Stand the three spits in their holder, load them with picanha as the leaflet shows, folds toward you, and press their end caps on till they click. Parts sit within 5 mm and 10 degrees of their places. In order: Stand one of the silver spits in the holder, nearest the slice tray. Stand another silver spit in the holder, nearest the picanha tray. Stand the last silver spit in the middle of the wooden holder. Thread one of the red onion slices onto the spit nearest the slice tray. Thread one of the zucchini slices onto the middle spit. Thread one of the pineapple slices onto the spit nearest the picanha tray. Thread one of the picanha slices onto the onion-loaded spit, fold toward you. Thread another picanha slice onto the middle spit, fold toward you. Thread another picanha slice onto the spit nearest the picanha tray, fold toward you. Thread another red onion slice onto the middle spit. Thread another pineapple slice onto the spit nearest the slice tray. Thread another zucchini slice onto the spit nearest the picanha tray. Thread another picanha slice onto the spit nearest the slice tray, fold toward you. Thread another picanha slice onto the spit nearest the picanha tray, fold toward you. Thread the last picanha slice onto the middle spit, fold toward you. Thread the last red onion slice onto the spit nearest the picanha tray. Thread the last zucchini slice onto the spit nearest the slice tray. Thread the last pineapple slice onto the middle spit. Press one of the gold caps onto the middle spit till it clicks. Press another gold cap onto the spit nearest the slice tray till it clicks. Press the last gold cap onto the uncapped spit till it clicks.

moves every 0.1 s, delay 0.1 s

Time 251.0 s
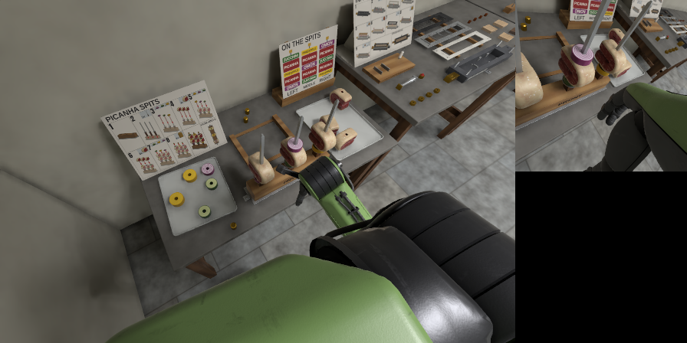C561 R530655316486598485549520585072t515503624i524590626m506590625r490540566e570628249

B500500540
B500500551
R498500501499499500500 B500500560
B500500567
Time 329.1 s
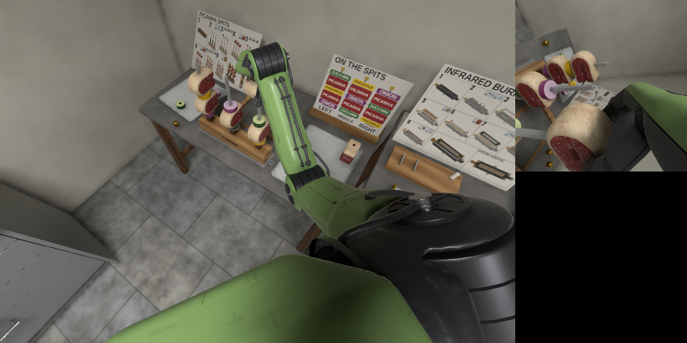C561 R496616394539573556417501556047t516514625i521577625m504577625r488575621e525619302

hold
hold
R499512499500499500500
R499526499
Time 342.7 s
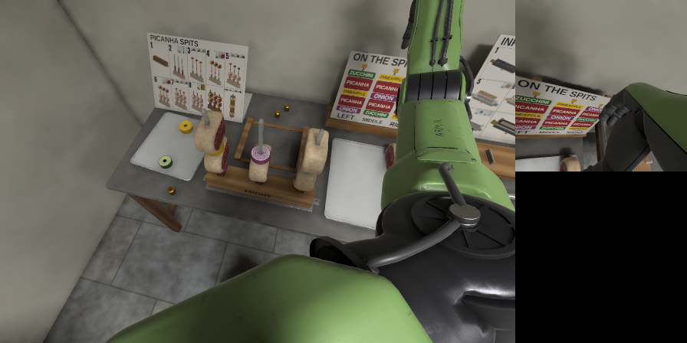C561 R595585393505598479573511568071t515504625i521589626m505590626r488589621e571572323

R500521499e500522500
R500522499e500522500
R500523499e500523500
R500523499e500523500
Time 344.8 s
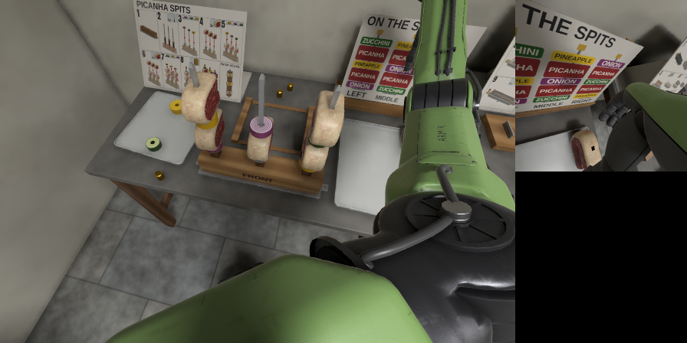C561 R606600384495595469590518540071t515504625i521589626m505590626r488589621e575576321

R529546467493527495500
R529545465495528494500
R529544468499531491500
R527541472503532488500
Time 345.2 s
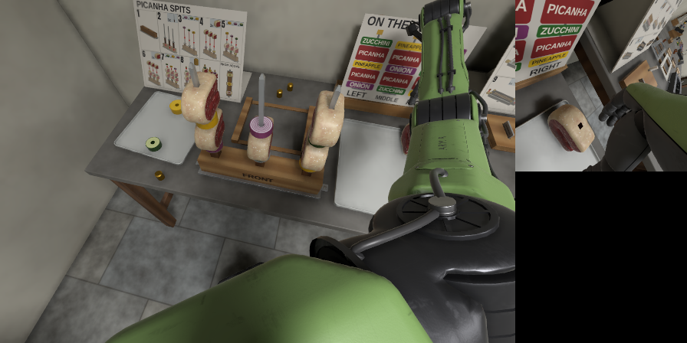C561 R618621369487593465599513497071t515504625i521589626m505590626r488589621e579580316

R521531482507529488500
R514519492509522490500
R506509498506513494500
hold
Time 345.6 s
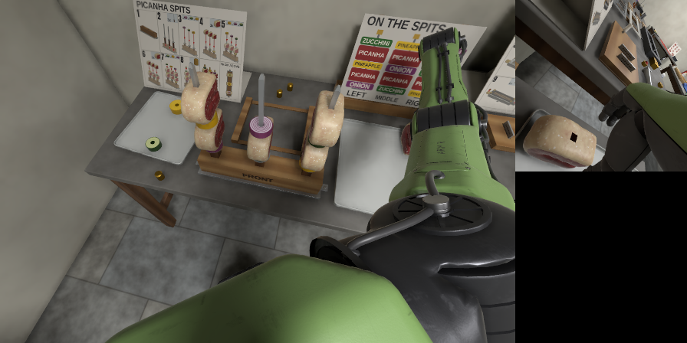C561 R627633363490597479592500460071t515504625i521589626m505590626r488589621e581582314

R500500500
R500499500
hold
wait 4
R502508506500491500500
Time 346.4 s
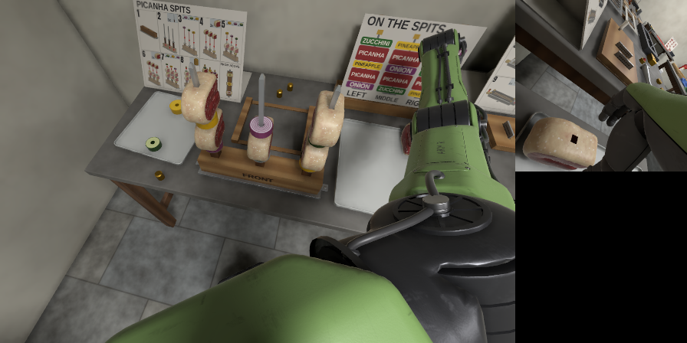C561 R627633363491597480591500459071t515504625i521589626m505590626r488589621e581582314

R505517511500483500500
R505521510500483500500
R503521506500487500500
R501521503500491500500
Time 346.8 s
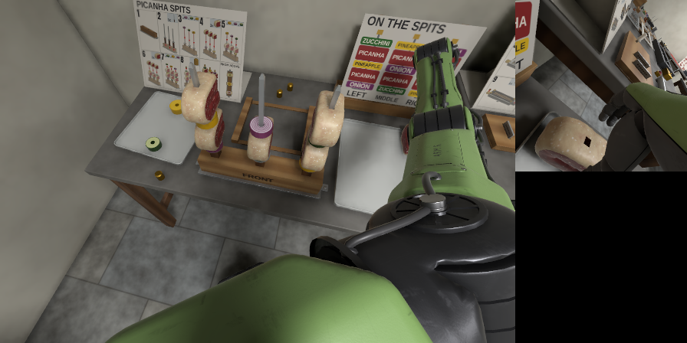C561 R629639366495597478597500476071t515504625i521589626m505590626r488589621e580585313

R500519501500495500500
R500511500
R500503500500499500500
R500500500
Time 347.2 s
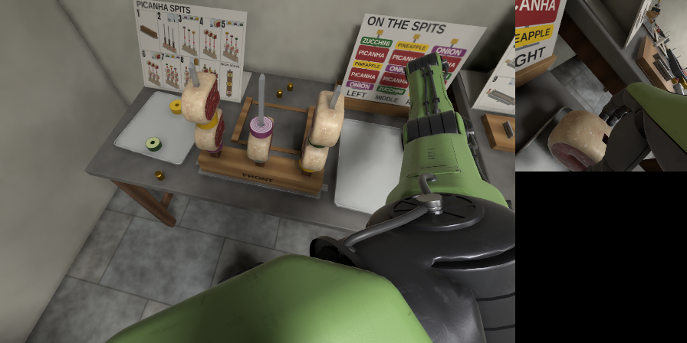C561 R629646367496597477599500485071t515504625i521589626m505590626r488589621e579588312

hold
Rt500504500i500496500m499496500r500495500
Rt500511500i500489500m499488500r500487500
Rt500511500i500489500
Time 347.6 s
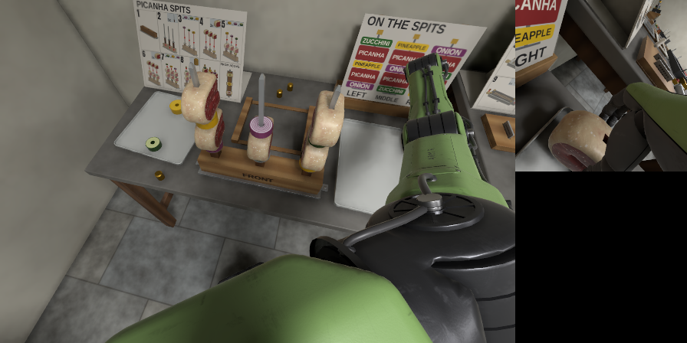C561 R629646367497597477599500486066t515506625i521587626m504588626r488586621e579588312

Rt500510500i500490500m500489500r500495500
Rt500503500i500501500r500501500
Ri500498499m500499499r500500501
Rt500508499i500495499m500499498r500499500
Rt501512498i500492499m500497498
R500498500500501500500r500498500
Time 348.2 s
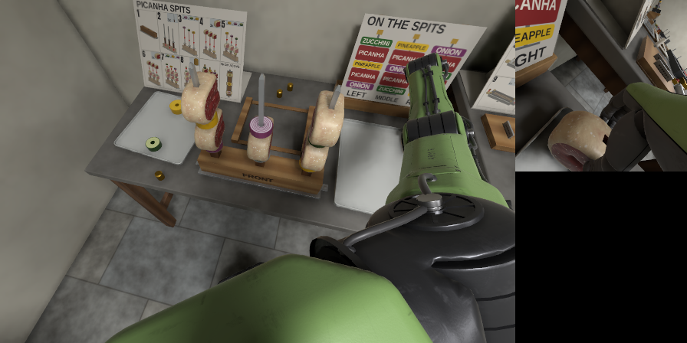C561 R629646367497597477599500486050t515514625i521579625m504579625r488579622e579588312

R500488500500503500500t501512498i500491499m500494499r500498500
R500476500500504500500m501493499
R498468501497500502500t499512498r500498500
R494464503494492505500m500495499
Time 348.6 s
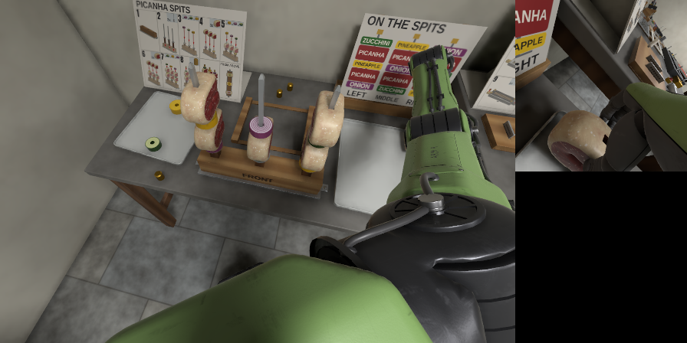C561 R629640367495597477598501482048t516515624i521578625m504577625r488577622e579586312

R488459508491482509500
R483454514490474512500
R479449520493471513500
R477445524498472512500
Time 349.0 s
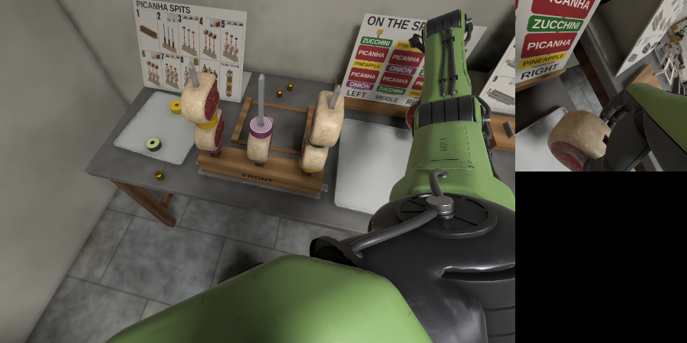C561 R623622371491592463598514511048t516515624i521578625m504577625r488577622e580580315

R476444526501474510500
R475443525503474509500
R474443523504473508500
R474442522505472506500
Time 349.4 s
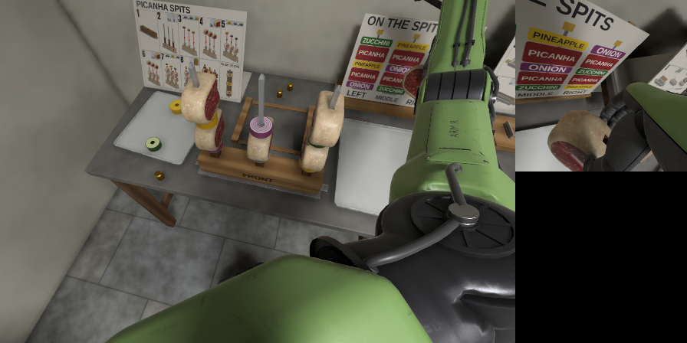C561 R613598382493592462583527549048t516515624i521578625m504577625r488577622e577571320

R472442518505472505500
R471441515505471504500
R471441512505470502500
R471441510506470501500
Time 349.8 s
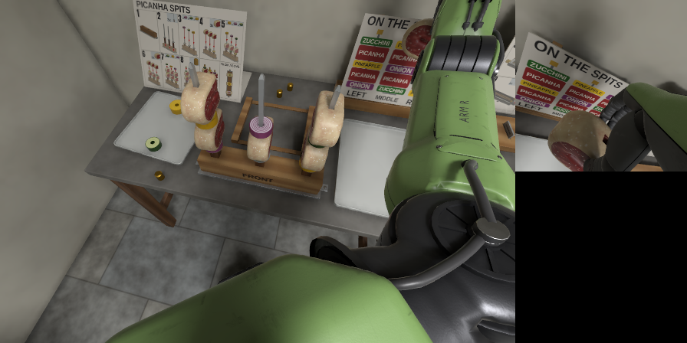C561 R601574391502595468552527581048t516515624i521578625m504577625r488577622e572560326

R470441508506470499500
R472442506507471497500
R476450504507476496500t498513498r500498499
R481462502505482496500
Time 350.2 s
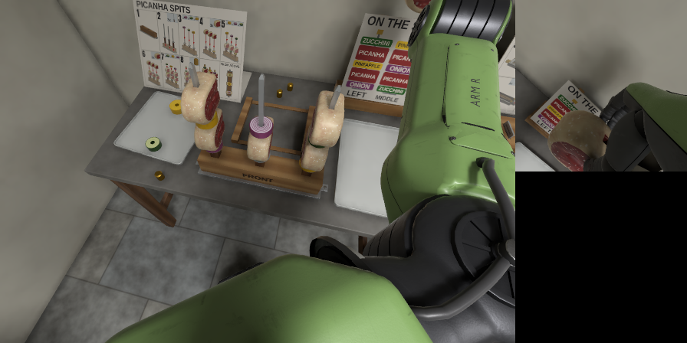C561 R590549395516597481512517598048t516515624i521578625m504577625r488577622e565547329

R490480501503490498500
R497493500
hold
hold
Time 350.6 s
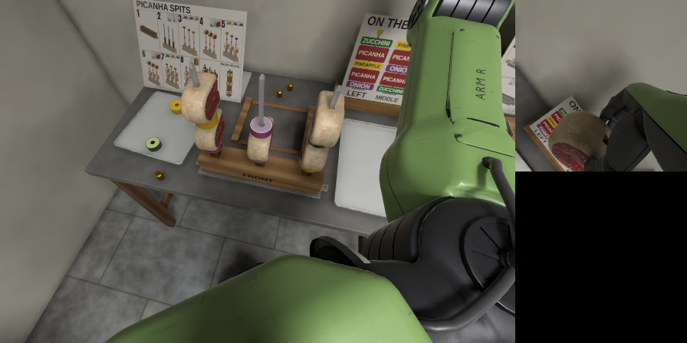C561 R586541396521597488500513599048t515515624i521578625m504577625r488577621e562542330

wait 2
R499499498
hold
R499498498
R499498498
hold
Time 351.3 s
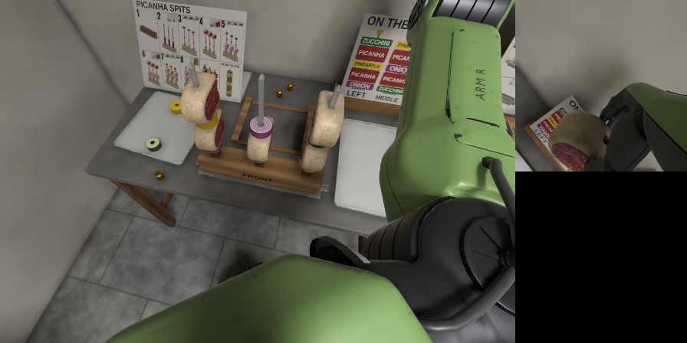C561 R586542395521597487500513599048t515515624i521578625m504577625r488577621e562542330

hold
B500500502
Rt500512499 B500500509
R499499498 B500500519
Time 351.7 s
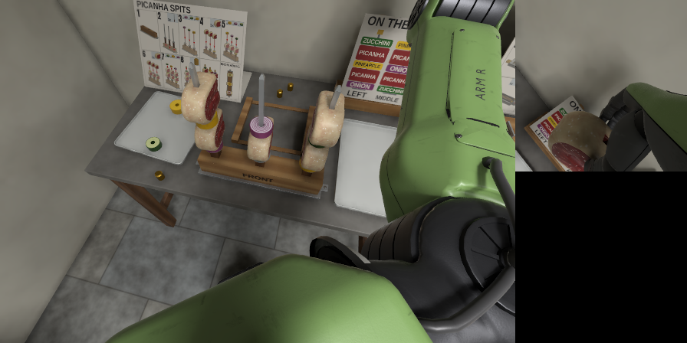C561 R586541395521597488500513599048t515515624i521578625m504577625r488577621e562542330

B500500530
R497499499 B500500539
R497499499500499499500 B500500547
R497499499 B500500555
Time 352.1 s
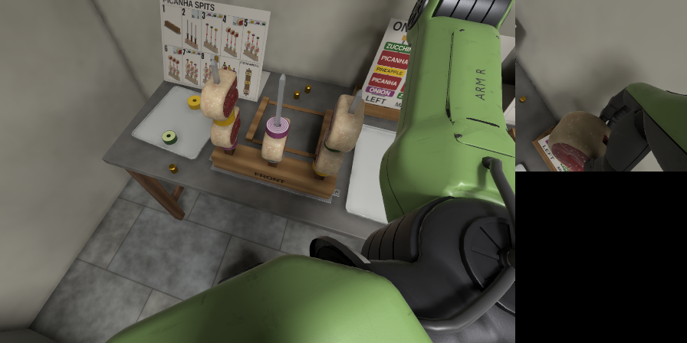C561 R586542395521597487500513599048t515515624i521577625m504577625r488577621e564542329

B500500562
B500500568
R498498499 B500500572
R498498499 B500500576
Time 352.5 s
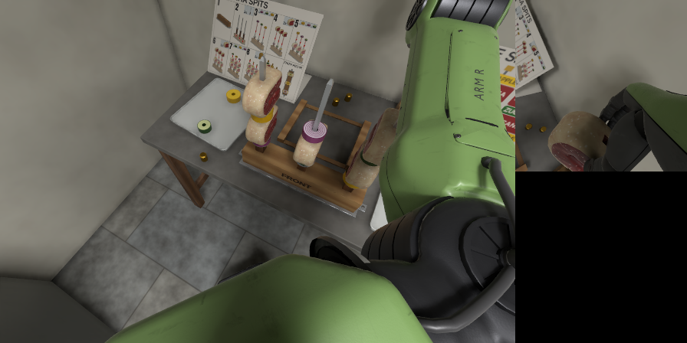C561 R586542396521597488500513599048t515515624i521577625m504577625r488577621e565542328

B500500579
B500500580
B500500580
B500500579
